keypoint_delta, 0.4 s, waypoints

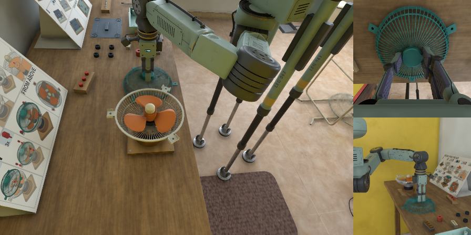R -55 516 633, 0 100 0, -10 0 100, 43. Base. Camera 575, 8 77 63, 99 -10 0

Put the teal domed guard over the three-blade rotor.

R500480500499500506501500494 B499500500
